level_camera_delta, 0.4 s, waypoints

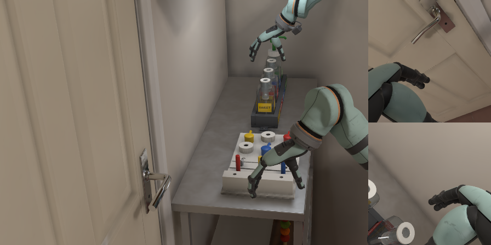R 226 642 1749, 2 100 8, -97 0 24, 81, tips 12 -10 103, 20 89 104, 5 90 106. L 142 638 976, 0 100 -1, 99 0 10, 81, tips 13 10 103, 18 -89 104, 3 -89 105. Base. Camera 828, -3 44 90, 100 7 0

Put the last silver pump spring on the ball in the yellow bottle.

R483513449499500500473t500519501i500483501m500484500 L500500500 B500500500
